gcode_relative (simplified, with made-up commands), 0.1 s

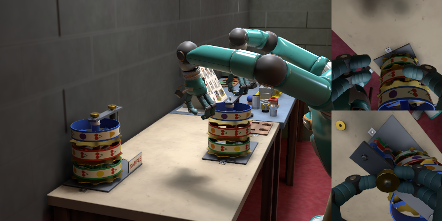R 451 5 218, 0 0 -100, -74 68 0, 20, tips 0 -19 129, 12 16 130, -12 19 131. L 505 329 204, -14 -22 -97, 84 -55 1, 41, tips 0 29 130, 12 -28 131, -12 -28 131. Base. Camera 82 1750 597, 35 -90 -24, -93 -36 -1

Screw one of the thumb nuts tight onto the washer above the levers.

T1 G91 G1 X0.0 Y0.0 Z0.0 A0.0 B0.0 C-7.8 S4.5
T1 M100 (middle) 0.0 -0.1 -1.1
T2 G91 G1 X0.0 Y0.0 Z0.0 A0.0 B0.0 C0.0 S40.7
